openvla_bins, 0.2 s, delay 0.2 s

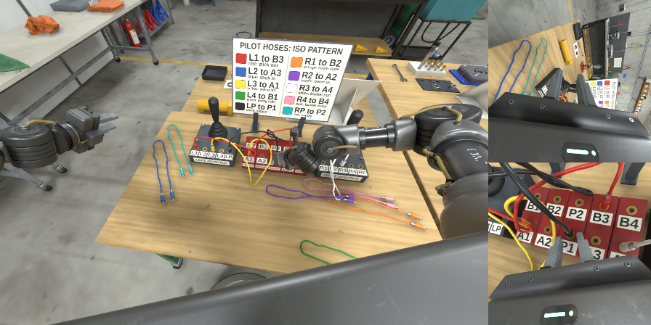R 142 -27 776, -20 -6 98, 96 -23 18, 27. L -401 -125 578, 19 -44 88, 51 -72 -47, 27. Base. Head -10 53. Camera 691, 0 -60 -80

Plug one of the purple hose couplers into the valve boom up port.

127 111 106 125 121 144 63 128 128 128 128 128 128 63 128 128 128 128 128
